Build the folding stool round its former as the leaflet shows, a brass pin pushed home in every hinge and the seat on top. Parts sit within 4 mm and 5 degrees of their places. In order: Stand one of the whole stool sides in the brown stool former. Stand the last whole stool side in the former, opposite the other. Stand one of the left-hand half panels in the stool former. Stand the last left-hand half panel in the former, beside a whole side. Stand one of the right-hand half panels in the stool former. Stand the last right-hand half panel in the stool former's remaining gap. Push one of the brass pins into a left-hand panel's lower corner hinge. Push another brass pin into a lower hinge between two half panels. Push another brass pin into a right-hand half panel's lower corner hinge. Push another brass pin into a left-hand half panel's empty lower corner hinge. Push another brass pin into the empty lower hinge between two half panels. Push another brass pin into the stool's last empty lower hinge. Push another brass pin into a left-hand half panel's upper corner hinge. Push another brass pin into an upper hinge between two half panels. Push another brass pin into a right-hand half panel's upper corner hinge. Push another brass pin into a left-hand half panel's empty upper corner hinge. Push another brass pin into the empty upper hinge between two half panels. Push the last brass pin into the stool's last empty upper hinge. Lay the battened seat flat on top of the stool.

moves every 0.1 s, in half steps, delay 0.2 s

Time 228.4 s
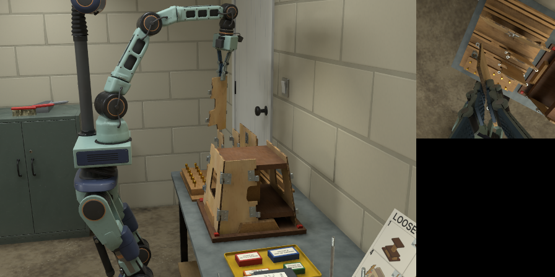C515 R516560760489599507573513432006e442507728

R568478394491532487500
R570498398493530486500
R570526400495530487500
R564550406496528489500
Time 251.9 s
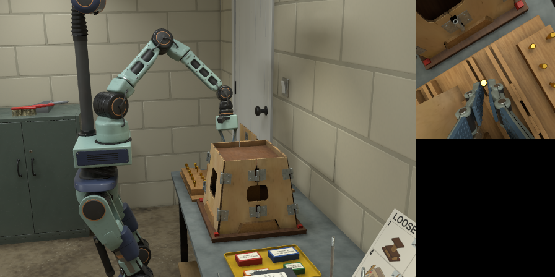C515 R525650734507597479401509510011e450525754

R612480447508526497500
R616480456506524496500
R607482458504526500500
R584486455503528503500
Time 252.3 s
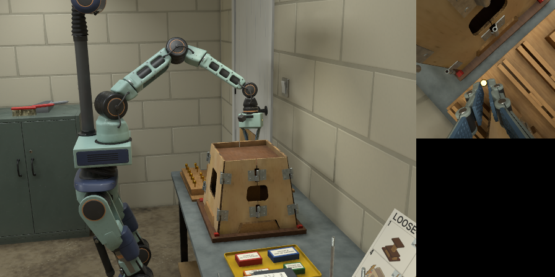C515 R548645720502599484405507532011e466534744

R567486449501530507500
R544498447501526507500
R518514447500522509500
R502512466500514504500
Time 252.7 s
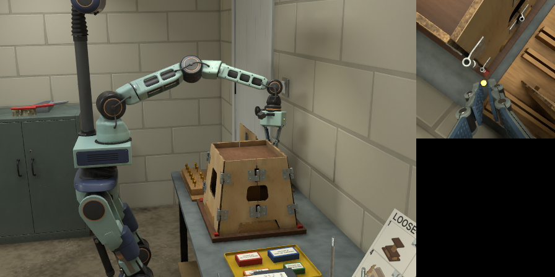C515 R566642710494599486414502551011e482553731

hold
R499498502498500499500
R502500501
hold
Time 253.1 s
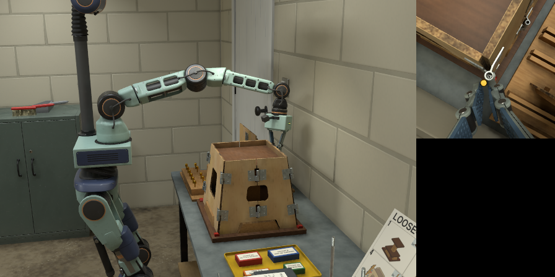C515 R566644704490599487419500558011e487561722

hold
R489504504
R480510504
R480510506
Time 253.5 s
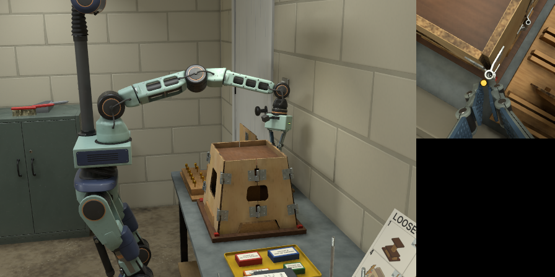C515 R566644704490599486419500558011e487560723

R483508503
R492506503
R499508502
R502510501
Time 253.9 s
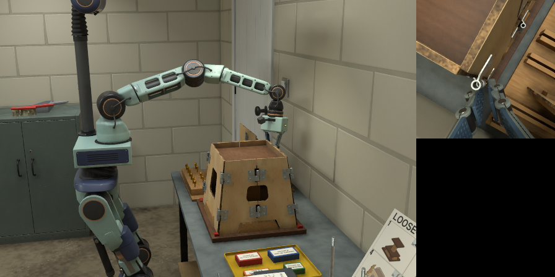C515 R563646705490599486419500558011e485557727

R502510501
R502506501
hold
hold
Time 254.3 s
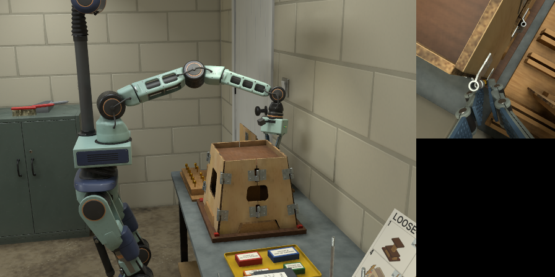C515 R563648705490598486419500558011e485558727

hold
R500506500
R501514503
R503516503
R503512503
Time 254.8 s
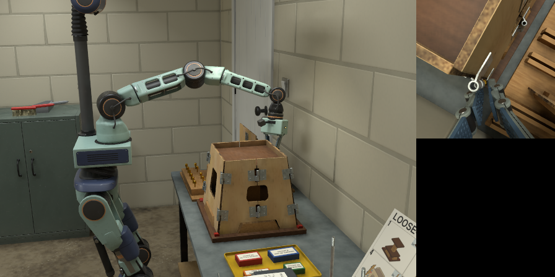C515 R563650705490599486419500558011e485559727

R501514503
R501514503
hold
R500502500
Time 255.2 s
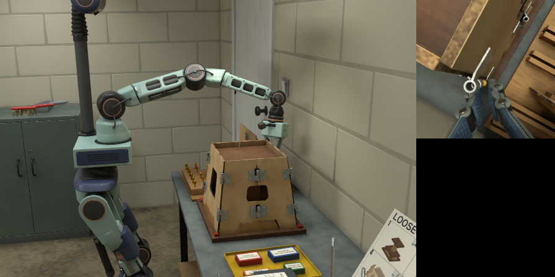C515 R563653706490598486419500558011e486561727

hold
hold
R502510501
R503520503
R503524503
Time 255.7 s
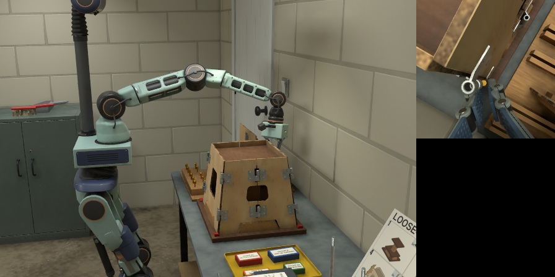C515 R563653706490599486419500558011e486561727

R501520503
R501514503
R501510503500500500510
R502506501500500500509
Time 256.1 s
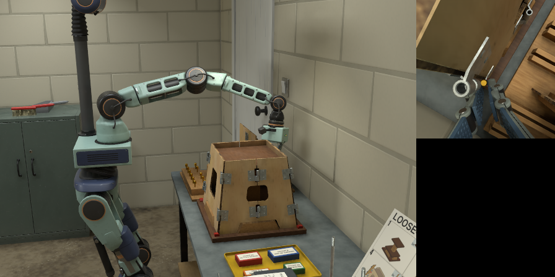C515 R564658706490599486419500558011e487564727

hold
hold
R499496502
R503476512500498500500
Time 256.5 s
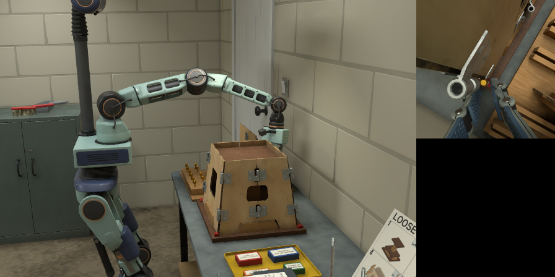C515 R564659707490599486419500558020e487565726

R503454523501494498500
R483450543507480494500
R455460556512468492500
R421470559510468493500
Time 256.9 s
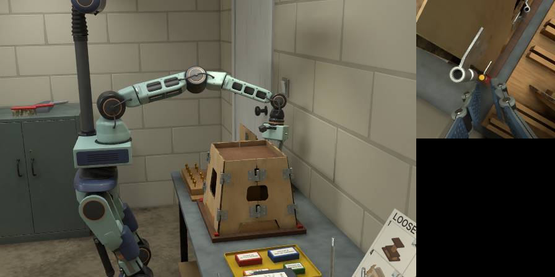C515 R564653710492599487417501555020e484557730

R394482549502474496503
R382494548496480500500
R385502551492482503506
R395510562491482505500
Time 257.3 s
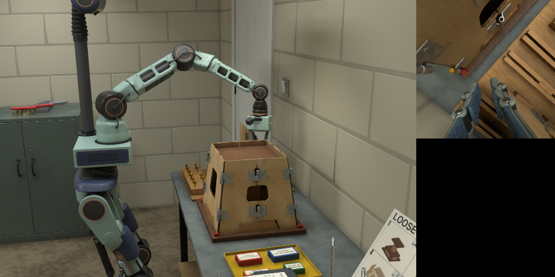C515 R549647721499600491407502537020e472538738

R404514575489480504500
R411518585488478503500
R417520587487478505504
R417522587487478505500
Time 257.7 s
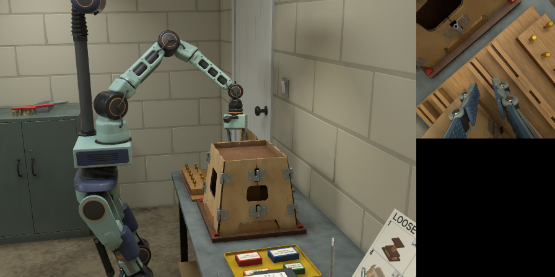C515 R524649737500599484402504520026e452526753

R415524587488478503500
R413524586489478504500
R414522584489478504500e432512553
R415522582489478504500
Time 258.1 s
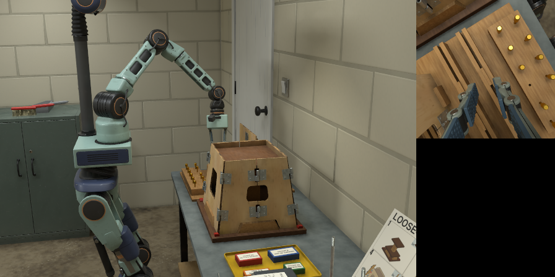C515 R505654756502597474400503503030e438526765

R418526579490480502500
R441534559493484501500
R465540534495490502500
R485528518
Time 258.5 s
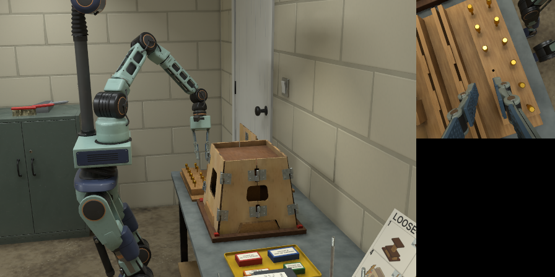C515 R489658772505595468401501488030e427529773

hold
hold
hold
R501514498
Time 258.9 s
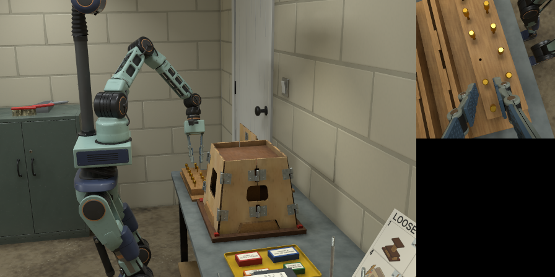C515 R484664777506594466401500484030e425534777

R501528498
R501534498
R500528500500500500470
R500518500
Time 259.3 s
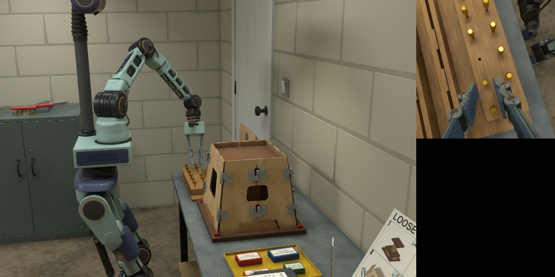C515 R484667777505594466401500484030e426536778

hold
hold
hold
hold
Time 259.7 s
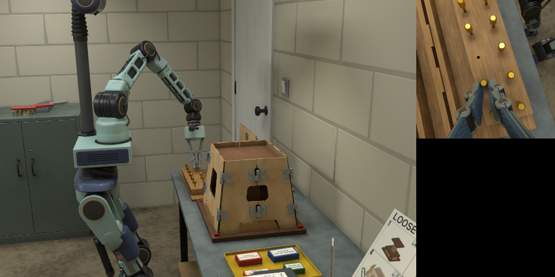C515 R484671777505594466401500484012e427538780

R500494500
R500466500
R502438496
R517434481501500498500
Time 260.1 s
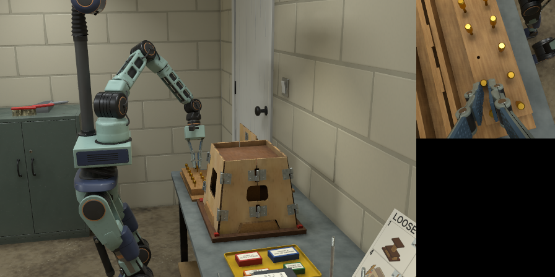C515 R484668777505594466401500484011e426536779

R539446463501500498500
R563466434503500499500
R577478408504500500500
R577478392505500502500
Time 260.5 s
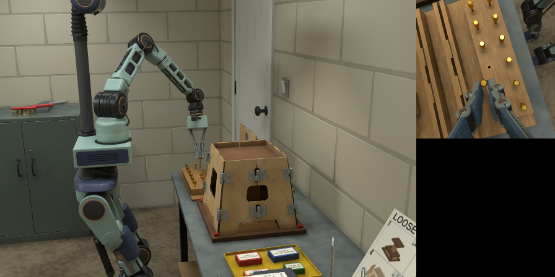C515 R490657771507594467401501483011e425529774

R571472387505500502500
R566470387504500502500
R570470385504500500500
R569474386504500500500
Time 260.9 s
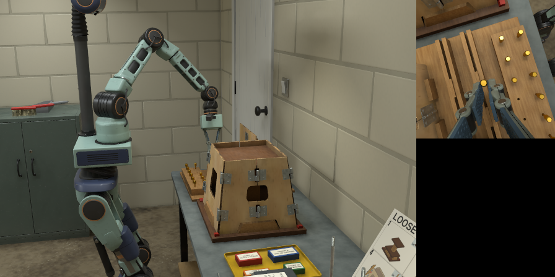C515 R508651744505596472401500484011e441523759

R569474386504500500500
R566470387506500501500
R563470390506500501500
R549486406504500500500
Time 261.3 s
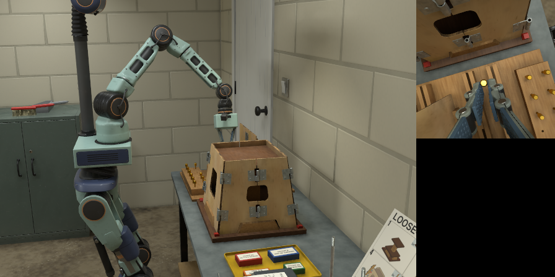C515 R521646723504597475401500484011e450521748

R534504430503500499500
R516508464
hold
hold
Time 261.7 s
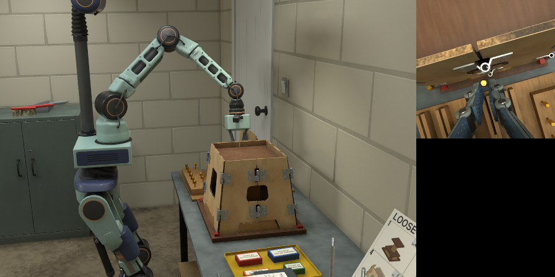C515 R531644704504598479401500484011e460522735

hold
hold
hold
R494502495
R486506487
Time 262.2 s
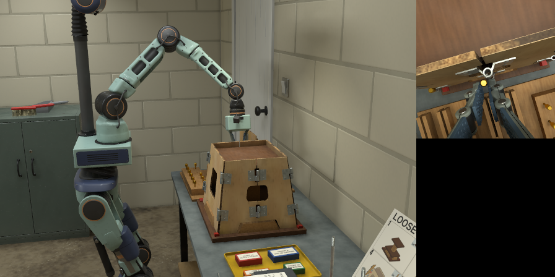C515 R531644704504598478401501484011e460522735

R484506486501500498500
R489504491
R494506495
R498508499
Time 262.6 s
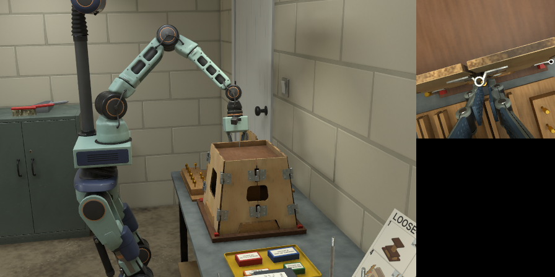C515 R528645702505598479401501484011e459521734

R500510500
R499510502
R500506500
R500502500
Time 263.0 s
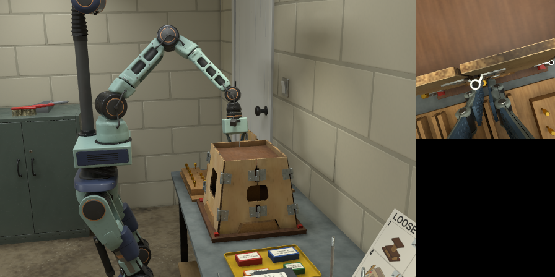C515 R528647701505598479401501484011e459521734

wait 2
R499506502
R501514503
R501516503
R502512501
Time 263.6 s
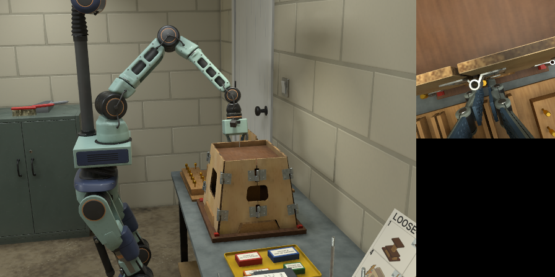C515 R528648702505598479401501484011e460522734

R499512502
R499514502
R499510502
hold
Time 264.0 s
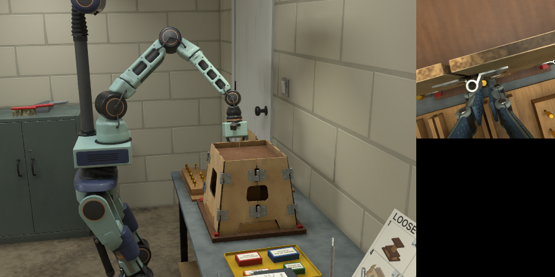C515 R528651702505598479401501484011e461523735

hold
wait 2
R499510502
R501520503
R501524503
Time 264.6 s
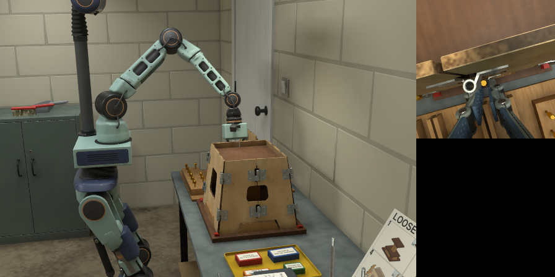C515 R528652702505598479401501484011e462524735

R501520503
R499516502
R499510502500500500510
R500506500500500500509
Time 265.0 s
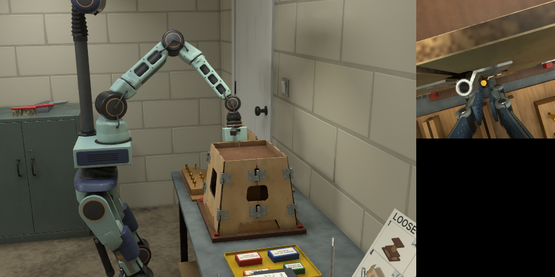C515 R528657703505598479401501484011e464526735

hold
hold
R498496504
R494476517500498500500
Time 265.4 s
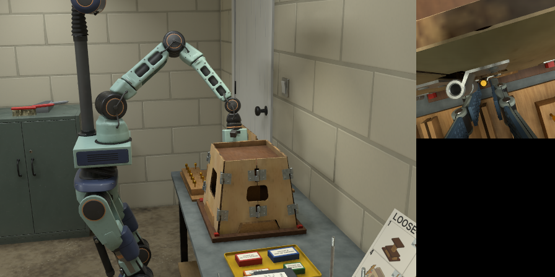C515 R528658703505598479401501484020e465527736

R488460536500496500500
R468470571497488501500
R448492601497478503503
R436504616495474502500
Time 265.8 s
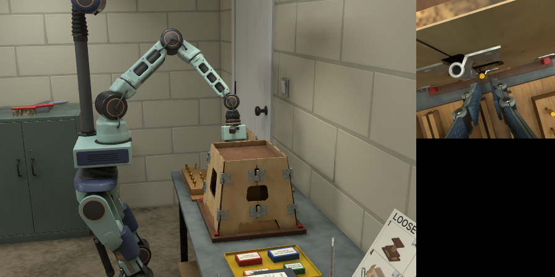C515 R526653707505598479402501482020e461524737

R434508617495474502505
R433510619495472502500
R433510619495472502503
R432510616496472500500
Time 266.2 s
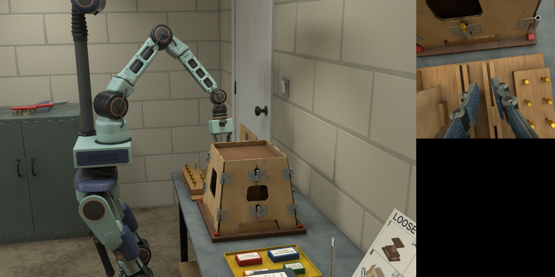C515 R512653734509597477407499462026e444520752

R432512616496470498500
R432514616497470497500
R429516617497470497500
R430516615496470494500
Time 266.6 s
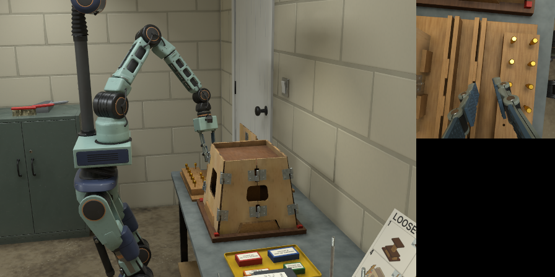C515 R499655756514596475416498445029e434520761

R433516608496472494500
R451528579498480495500
R471538549499488497500
R488528521
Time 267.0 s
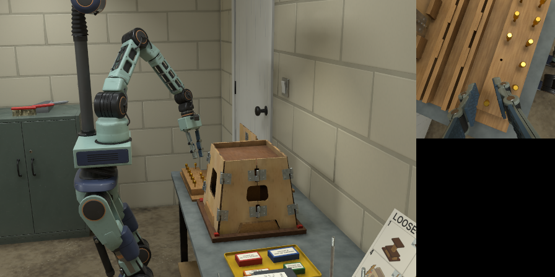C515 R482659784525594477432500427029e415526774

hold
hold
hold
R500514500
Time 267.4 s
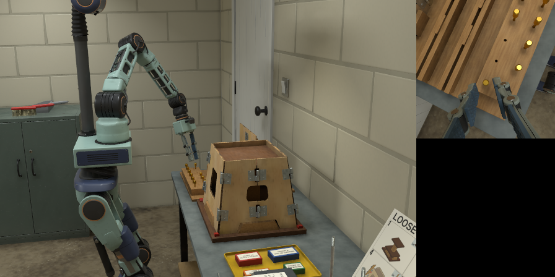C515 R480664788526594477434500425029e414529776

R498528499503498499500
R499534497
R501530498500498500472
R500518500
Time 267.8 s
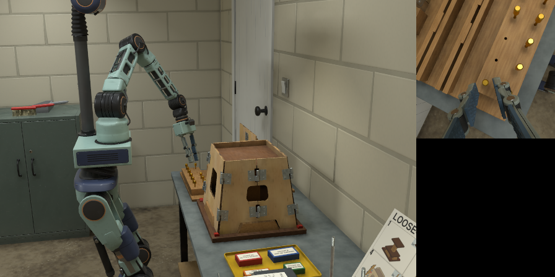C515 R479668788526594478435501424029e415531778

R500506500
hold
R500500500
hold
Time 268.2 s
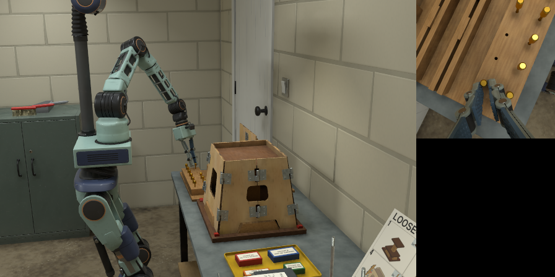C515 R479671788526594478435500424012e416533779

R500494500
R500470500
R502440496
R507422479502500501500
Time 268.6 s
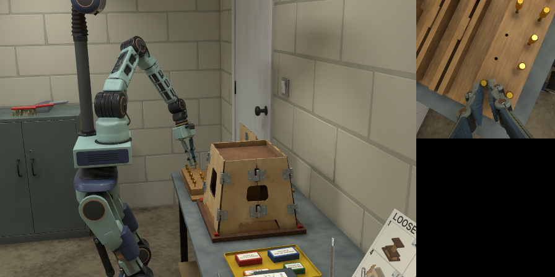C515 R479670788526594478435500424011e416533779

R515420458503498503500
R524430427501498507500
R529446401502496510500
R525466386503496512500
